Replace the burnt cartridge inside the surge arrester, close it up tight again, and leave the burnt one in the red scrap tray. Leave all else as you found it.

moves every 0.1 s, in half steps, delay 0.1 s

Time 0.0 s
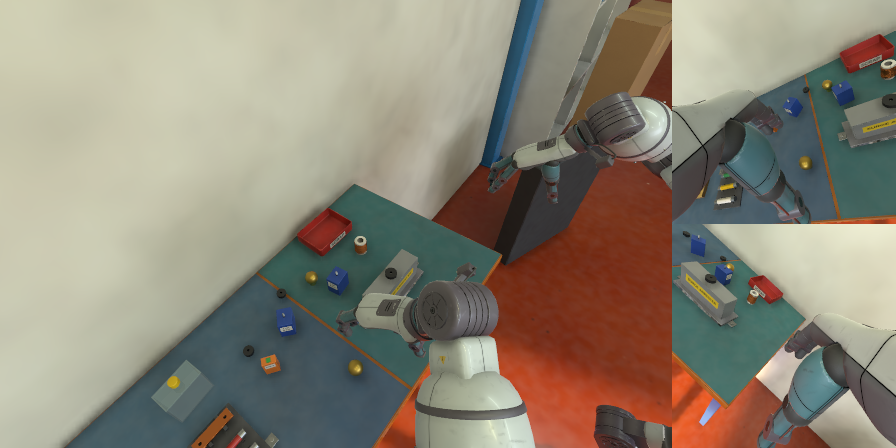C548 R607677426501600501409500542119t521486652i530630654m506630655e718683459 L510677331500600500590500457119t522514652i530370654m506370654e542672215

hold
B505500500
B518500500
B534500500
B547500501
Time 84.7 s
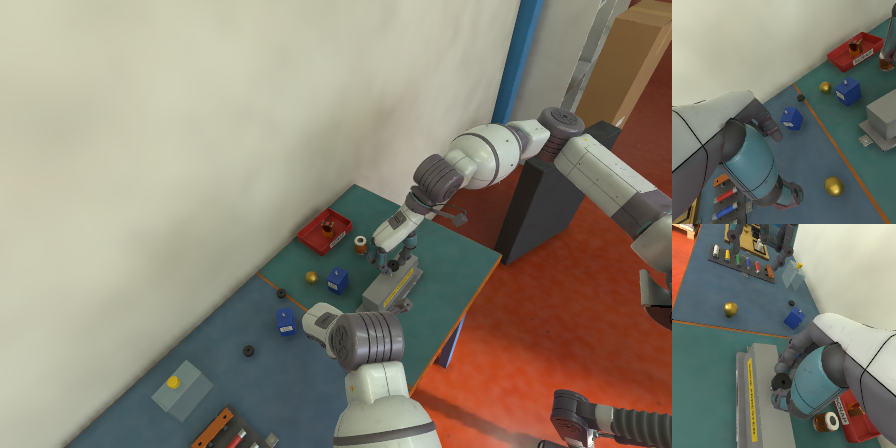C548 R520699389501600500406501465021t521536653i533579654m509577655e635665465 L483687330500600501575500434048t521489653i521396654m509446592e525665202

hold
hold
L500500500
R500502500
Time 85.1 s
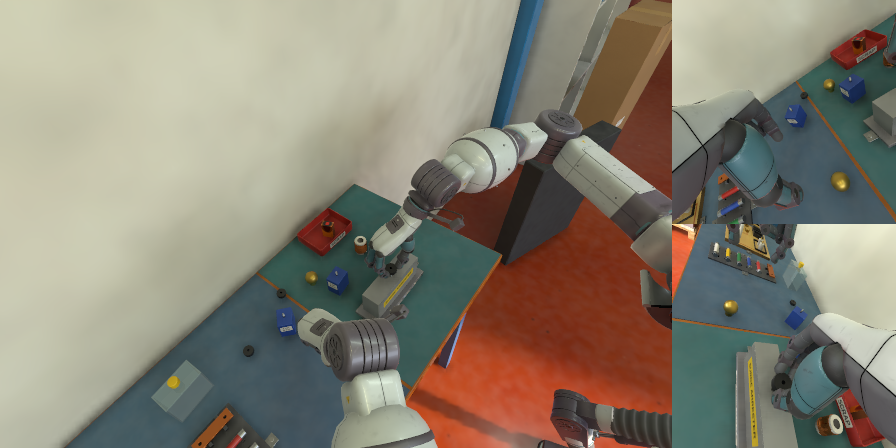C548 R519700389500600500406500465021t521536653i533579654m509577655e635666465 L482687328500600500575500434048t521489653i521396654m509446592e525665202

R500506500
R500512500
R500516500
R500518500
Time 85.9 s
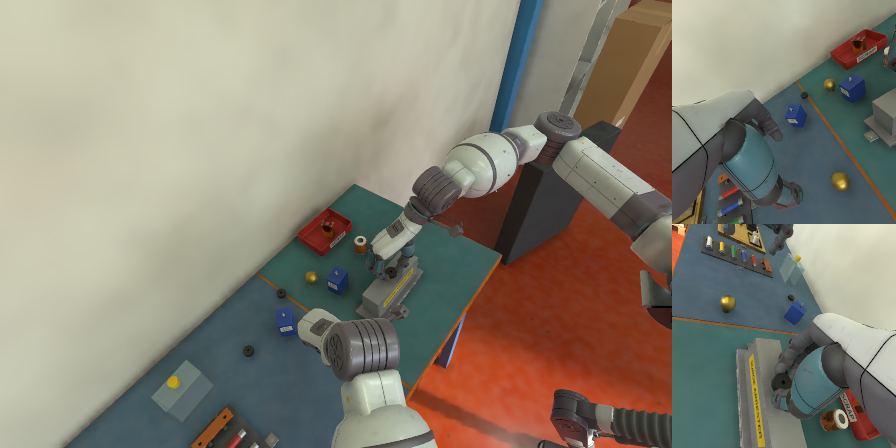C548 R519704389500600500403500475021t521536653i533578654m509577654e635667465 L483687328500600500575500434048t521489653i521396654m509446592e525665202

R501504496501558498500e482474491
R501504498500564500500
R501504498500576500500
R497504498501584498500
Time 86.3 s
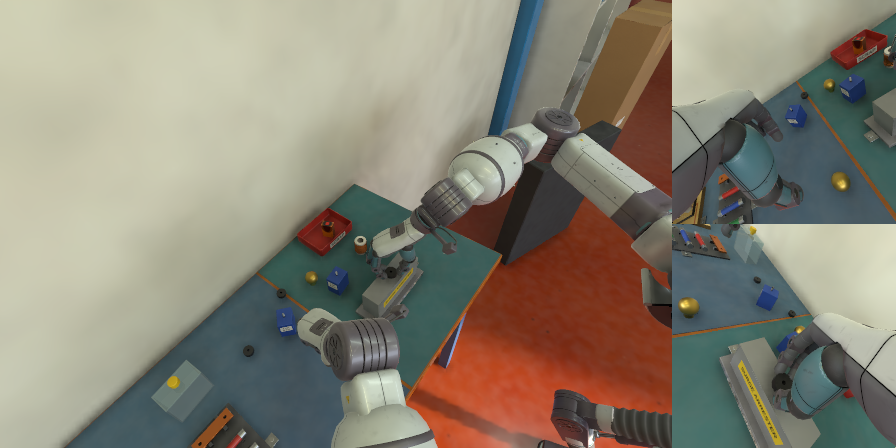C548 R520704389500600499402500518021t520536653i533578654m509577655e629662462 L482687328500600500575500434048t521489653i521396654m509446592e525664202

R495504496502586497500
R496500495501580498500t504520494i498488496e426474458
R498498496503554500500
R498494496503528500500
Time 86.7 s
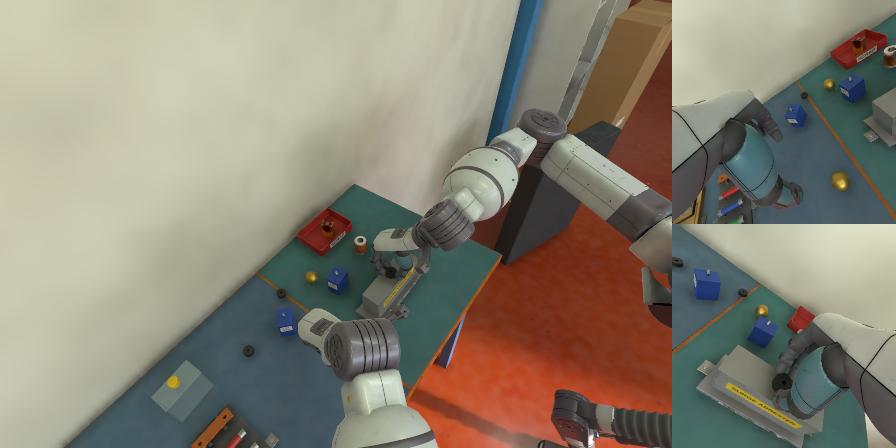C548 R520704389500600499428501569021t520536653i533578654m509577655e617658455 L482687328500600500575500434048t521489653i521396654m509446592e525664202

Rt505521494
hold
hold
hold
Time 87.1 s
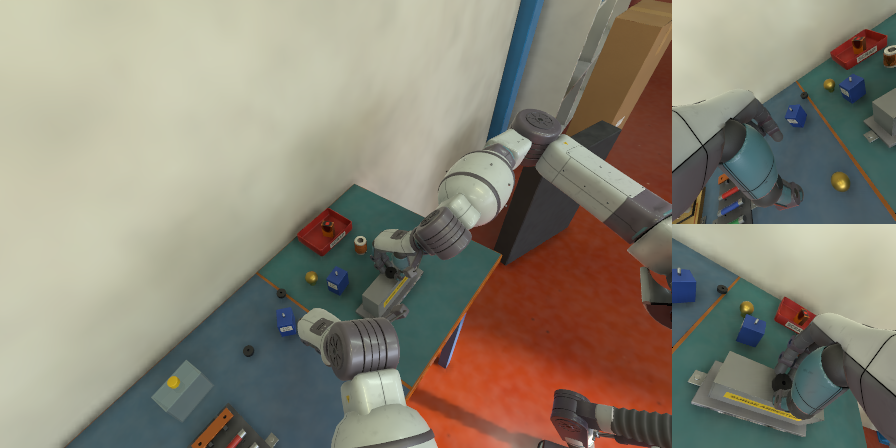C548 R520704389500600500433500574022t520536653i533578654m509577655e615658454 L482687329500600500575500434048t521489653i521396654m509446592e525664202

R492496501t503511497i499494498m500495498
R482496504t501500500i500500501m500499500
R471496505500500500500t500501500i500501500m500501500
R462498506t501502499i500503500m500502500
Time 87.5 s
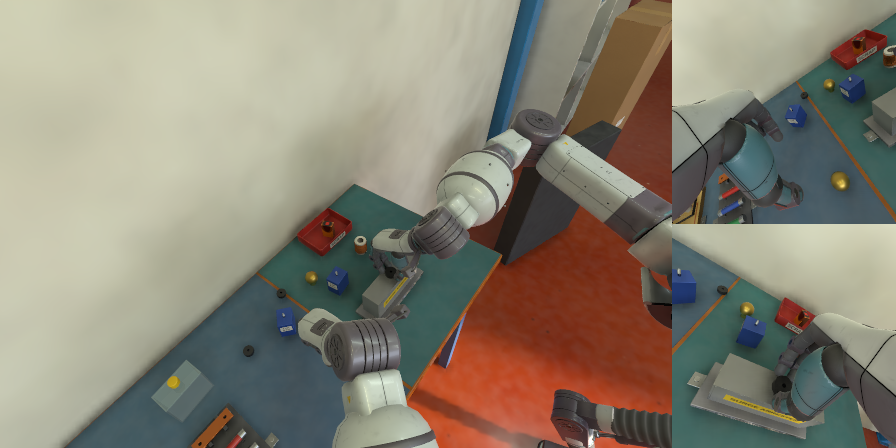C548 R517703389500600500432500574028t519529654i533577654m509577655e614658453 L483687328500600500575500434048t521489653i521396654m509446592e525664202

R463500512t501505499i500503500m500503500
R469500521
R478500529t499506498i500505500m500506500
R489502534i500506500m500507500
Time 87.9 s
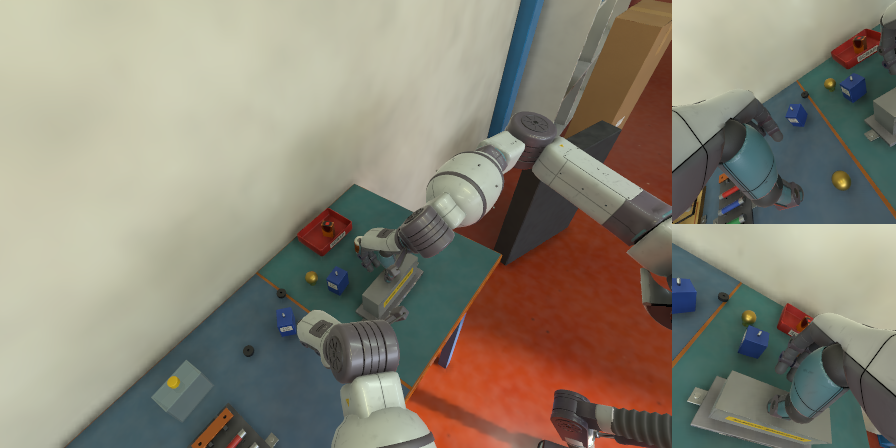C548 R511703392500600500433500574034t525527654i533581654m509580654e611658452 L482687328500600500575500434048t521489653i521396654m509446592e525664202

R503502538t495505498i501505500
R516500535t493505498
R529502528t488505499
R536500515t486499500
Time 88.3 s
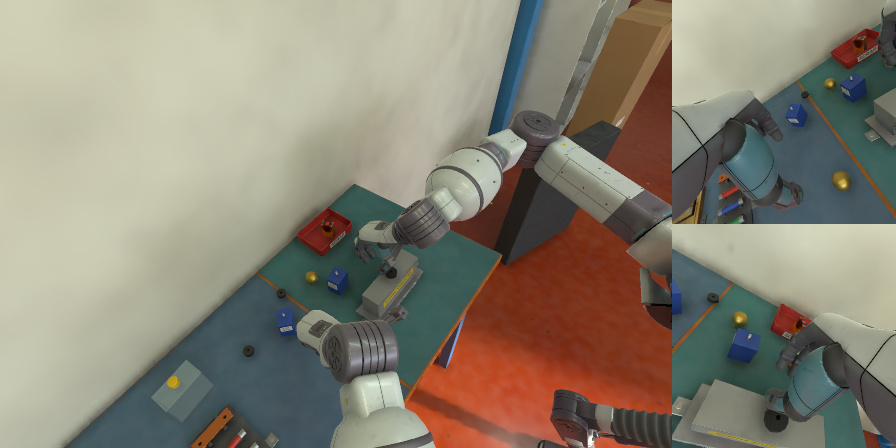C548 R512703398500600500433500574028t526538651i534586654m509586655e616659455 L482687328500600500575500434048t521489653i521396654m509446592e525664202

R536502500t489494501
R531502483t493491502
R519502472t499491502
R509500469t502493502
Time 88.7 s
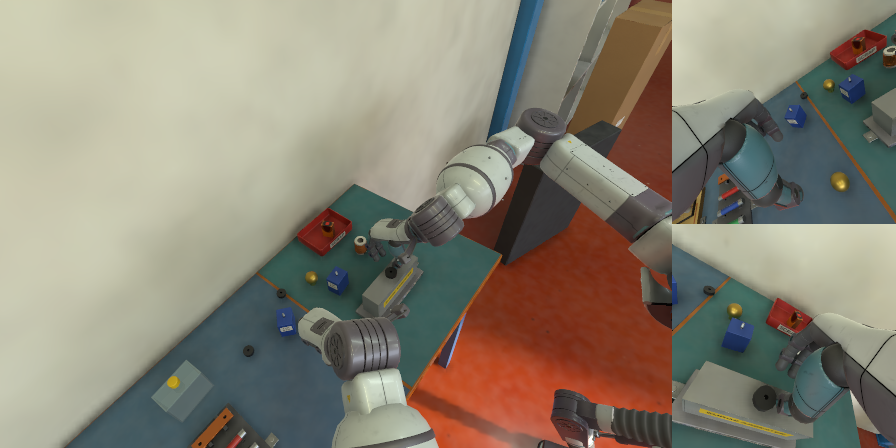C548 R519704396500600500433500574033t513532652i534586654m509586655e619659457 L483687328500600500575500434048t521489653i521396654m509446592e525664202

R496500469t505494501
R485500471t507497501e472488481
R474500478t509499501
R467500490t509503500 L498500499
